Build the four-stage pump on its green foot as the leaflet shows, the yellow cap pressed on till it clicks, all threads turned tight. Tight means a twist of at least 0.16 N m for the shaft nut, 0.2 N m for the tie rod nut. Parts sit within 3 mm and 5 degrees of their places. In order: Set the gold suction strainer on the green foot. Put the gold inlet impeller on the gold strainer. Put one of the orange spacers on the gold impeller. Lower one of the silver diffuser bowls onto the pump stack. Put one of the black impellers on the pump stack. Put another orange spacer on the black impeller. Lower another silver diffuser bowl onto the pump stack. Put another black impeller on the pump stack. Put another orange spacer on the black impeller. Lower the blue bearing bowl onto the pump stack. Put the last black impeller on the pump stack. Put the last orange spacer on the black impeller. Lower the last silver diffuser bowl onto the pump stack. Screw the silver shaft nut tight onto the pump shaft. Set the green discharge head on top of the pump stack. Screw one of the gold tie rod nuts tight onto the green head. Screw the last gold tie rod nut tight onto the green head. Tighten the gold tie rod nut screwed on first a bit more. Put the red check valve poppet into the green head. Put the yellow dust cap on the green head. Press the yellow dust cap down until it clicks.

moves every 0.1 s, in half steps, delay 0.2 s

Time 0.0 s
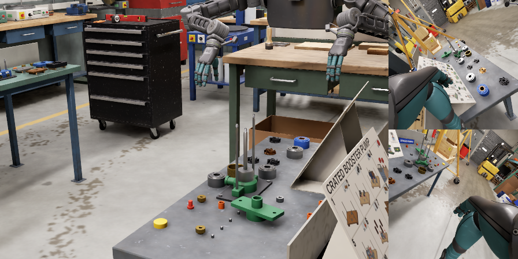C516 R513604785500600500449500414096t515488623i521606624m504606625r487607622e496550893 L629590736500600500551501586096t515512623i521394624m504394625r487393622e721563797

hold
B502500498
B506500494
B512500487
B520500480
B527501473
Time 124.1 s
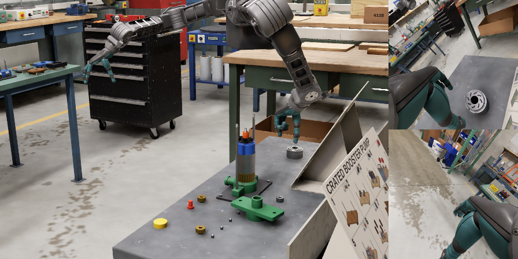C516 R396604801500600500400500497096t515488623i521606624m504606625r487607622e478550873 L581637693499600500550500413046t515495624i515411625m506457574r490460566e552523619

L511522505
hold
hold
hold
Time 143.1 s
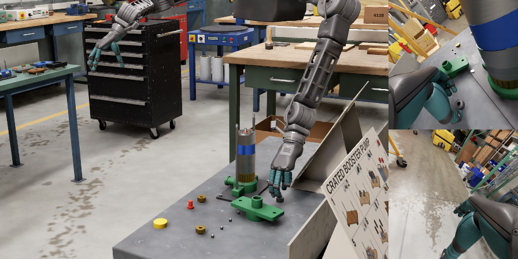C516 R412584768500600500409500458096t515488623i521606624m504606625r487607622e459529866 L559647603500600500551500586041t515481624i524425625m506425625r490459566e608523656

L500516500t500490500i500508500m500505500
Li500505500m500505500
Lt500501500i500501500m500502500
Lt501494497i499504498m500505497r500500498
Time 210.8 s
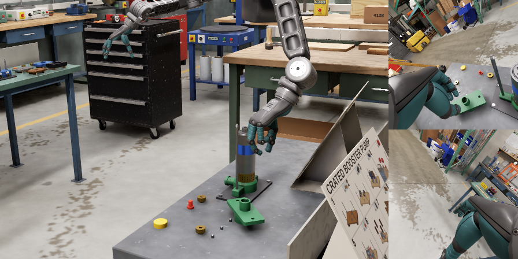C516 R414584831500600500400500497096t515488623i521606624m504606625r487607622e495529903 L544607584500600500591500541022t515472624i524435626m507435625r490459566e560495650

L478538481500482500500
L471566475500472500500
L468584477500466500500
L468584479500464500500
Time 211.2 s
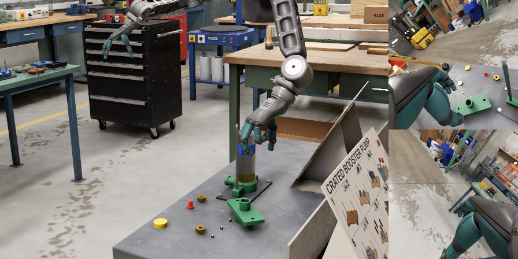C516 R414584831500600500400500497096t515488623i521606624m504606625r487607622e496529903 L541609581500600500587500549055t515488624i524419626m507418625r490459566e560494650

L467586481498464500500
L469586481498466500500
L478574489498474500500
L485554493498484502500
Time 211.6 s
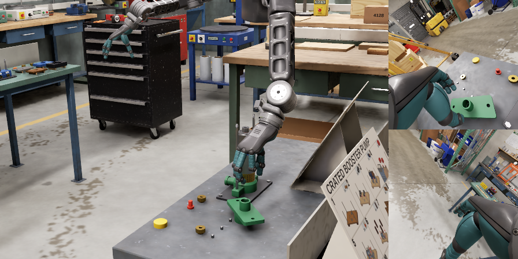C516 R414584831500600500400500497096t515488623i521606624m504606625r487607622e495529903 L534627577500600500573500569055t515488624i524418626m507418625r490459566e563509649

L491528494500492502500
hold
hold
hold
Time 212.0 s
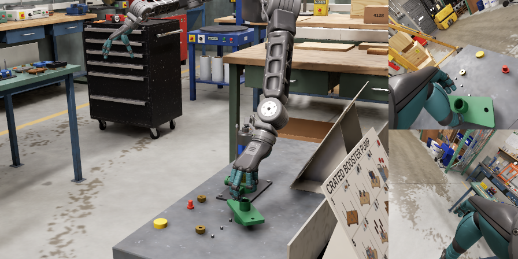C516 R414584831500600500400500497096t515488623i521606624m504606625r487607622e495529903 L531636575499600500565500576055t515488624i524418626m507418625r490459566e564522651

L502528500t500493500i500506500m500506500
L502554500498500498500t500487500i500512500m500512500
L501552504t500487500i500512500m500512500
L498526502t500489500i500513500m500512500
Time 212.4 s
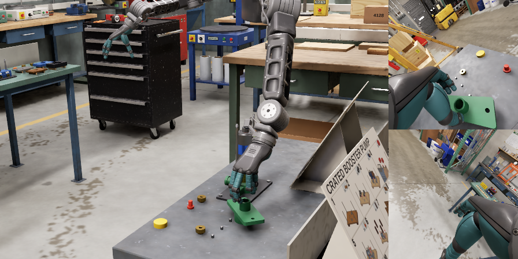C516 R414584831500600500400500497096t515488623i521606624m504606625r487607622e496529903 L531639575500600500565500576048t515485624i524422626m507421625r490459566e564524651

Lt500490500i500506500m500511500
Lt500497500i500506500m500505500
Lt500494498i499504499m499502499
Lt502481494i499510497m499508496r500500498
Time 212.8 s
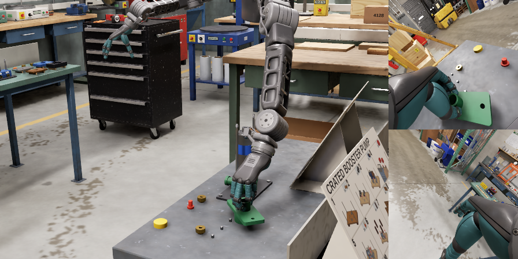C516 R414584831500600500400500497096t515488623i521606624m504606625r487607622e496529903 L531644575500600500565500576025t515474625i524434626m507434626r490459566e563533654

Lt503469488i498515494m499514493r500500497
Lt503467487i498517494m499515493r500500497
Lt503467486i497518494m499516493r500500497
Lr500500497
Lr500500497
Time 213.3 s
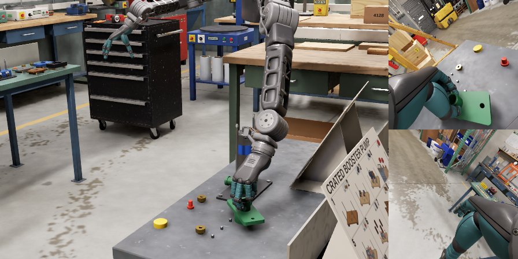C516 R414584831500600500400500497096t515488623i521606624m504606625r487607622e496529903 L531644575500600500565500576021t516472624i525436625m506435625r490459563e563533654

Lt503468487r500500497
hold
L498498500m501515494r500499497
L498494500
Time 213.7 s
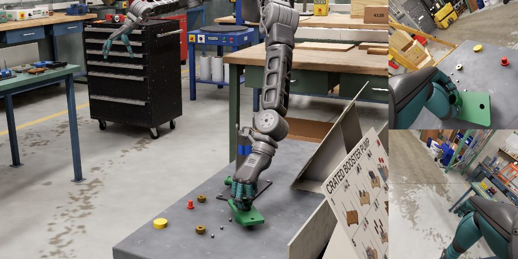C516 R414584831500600500400500497096t515488623i521606624m504606625r487607622e495529903 L531644575500600500565500576021t515471624i524436626m505436625r490459560e563533654

L498488500
L498484498i496519493m500516493r500499499
L499478496
L499478494
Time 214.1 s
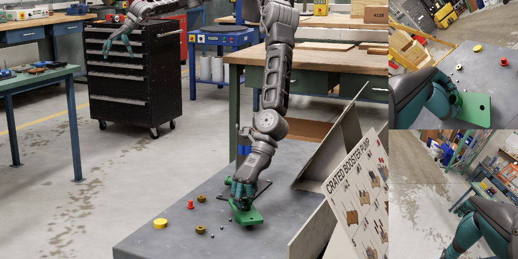C516 R414584831500600500400500497096t515488623i521606624m504606625r487607622e496529903 L531644576501600500565500576021t515471624i525436626m506435625r490458557e564532653

L501484496
L498486498
hold
hold
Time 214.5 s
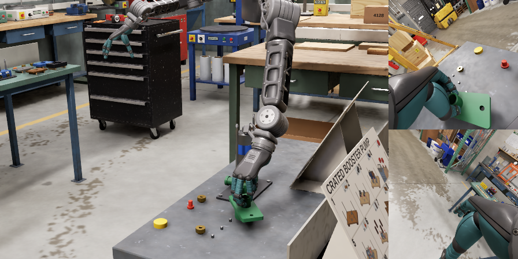C516 R414584831500600500400500497096t515488623i521606624m504606625r487607622e496529903 L531641576500600500565500576021t514471624i524436626m506435625r490458556e564529652

hold
hold
L501496496
L499494494
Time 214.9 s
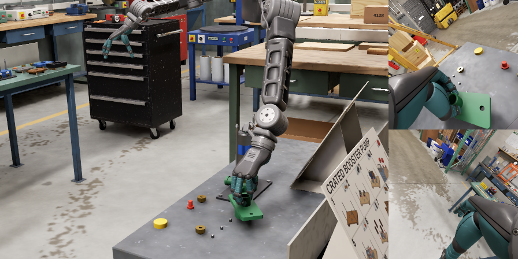C516 R414584831500600500400500497096t515488623i521606624m504606625r487607622e496529903 L531641576500600500565500576021t514471624i524436626m506435625r490458556e564528652

hold
L499494496
hold
hold
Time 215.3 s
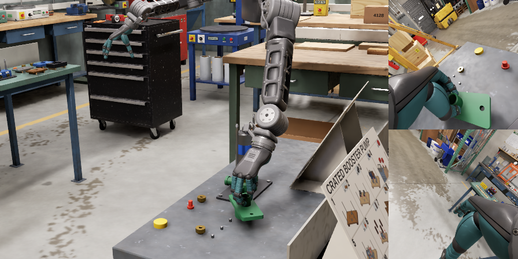C516 R414584831500600500400500497096t515488623i521606624m504606625r487607622e496529903 L531641575500600500565500576021t514471624i524436626m506435625r490458556e564528652

L500472498500502500500
L500446498500504500500
L505414495498510500500
L512398503500518500500
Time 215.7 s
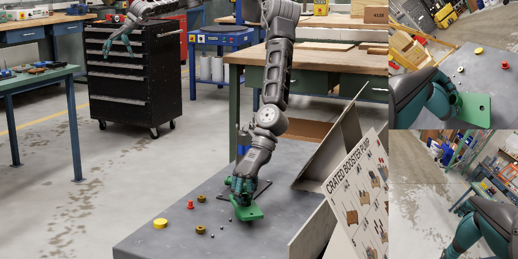C516 R414584831500600500400500497096t515488623i521606624m504606625r487607622e496529903 L531640576500600500565500576021t514471624i524436626m506435625r490458556e564526652

L524390513500524500500
L534394524500528500500
L541400536500532500500
L540406550502534498500
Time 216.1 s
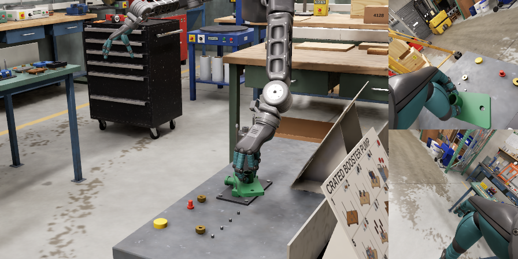C516 R414584831500600500400500497096t515488623i521606624m504606625r487607622e496529903 L533624576500600499571500570021t514471624i524436626m506435625r490458556e562506649

L533414566502536498500
L522424578502536500500
L510434588502536500500e493420525
L498440594502534500500
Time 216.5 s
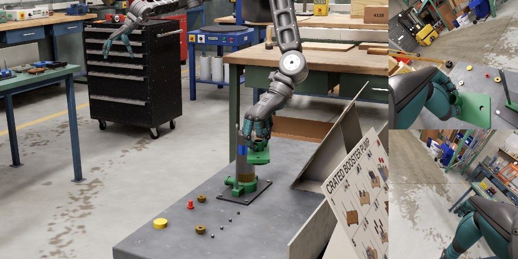C516 R414584831500600500400500497096t515488623i521606624m504606625r487607622e496529903 L542603586501600499587500550021t514471624i523436626m506435625r490458556e557486652

L483446597502532500500
L475456597502530498500
L468470589502524498500
L471484578502518500500
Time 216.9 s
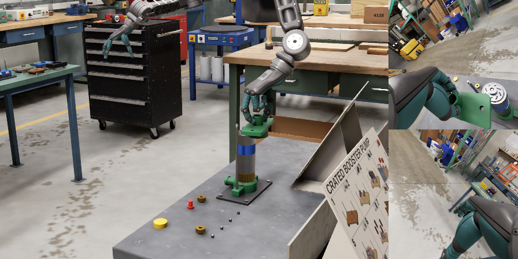C516 R414584831500600500400500497096t515488623i521606624m504606625r487607622e496529903 L542591604500600498596501528021t514471624i523436626m506435625r490458556e555470657

L479498557502512500500
L486508538
L494508517
L497502505
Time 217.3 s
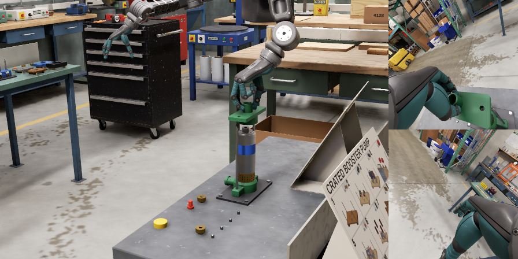C516 R414584831500600500400500497096t515488623i521606624m504606625r487607622e495529903 L537588620500600499599500515021t514471624i523436626m506435625r490458556e554462662

hold
hold
hold
hold
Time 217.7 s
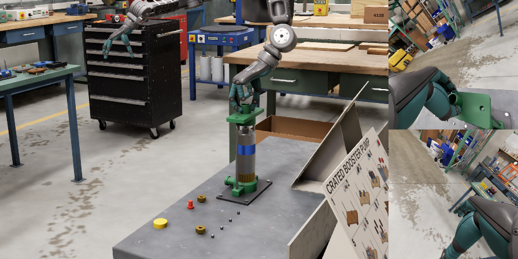C516 R414584831500600500400500497096t515488623i521606624m504606625r487607622e496529903 L536590623500600499599500514021t514471624i523436626m506435625r490458556e554462662

L500494500
hold
hold
hold
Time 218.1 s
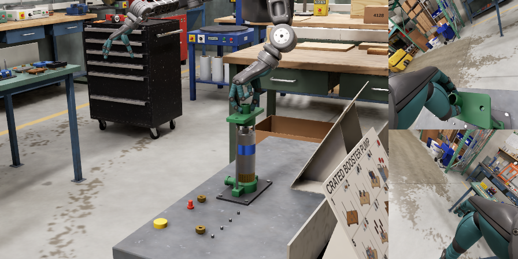C516 R414584831500600500400500497096t515488623i521606624m504606625r487607622e496529903 L536590623500600499599500514021t514471624i523436626m506435625r490458556e554462662

L500506500500500502500
L500516500
L500522500
L500520498
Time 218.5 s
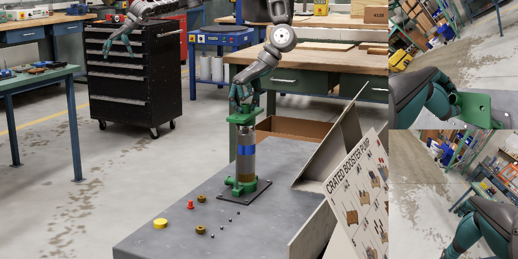C516 R414584831500600500400500497096t515488623i521606624m504606625r487607622e496529903 L536590623500600499599500514021t514471624i523436626m506435625r490458556e555463662

L498518498
L500516498
L500508500
hold
